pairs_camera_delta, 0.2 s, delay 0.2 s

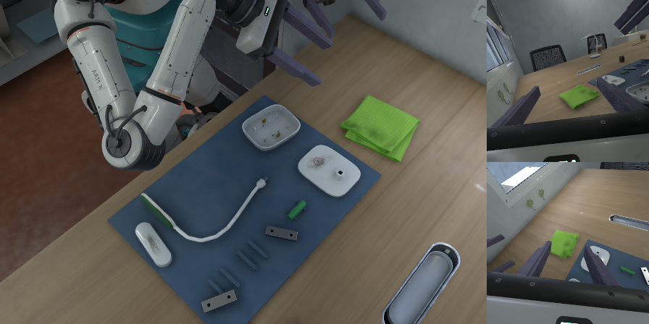R 145 -194 796, 78 40 48, -30 91 -27, 73. L 274 -340 1004, 38 81 -45, -92 35 -14, 128. Base. Camera 802, 0 -56 -83

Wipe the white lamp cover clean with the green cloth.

R: position x=+66 y=+13 z=+62 rotation rx=-4.8 ry=-4.9 rz=+10.5 grip=-3 | L: position x=+3 y=-1 z=+2 rotation rx=-0.4 ry=-0.4 rz=-0.8 | base forward=+0 left=+0 turn_left=+0.0
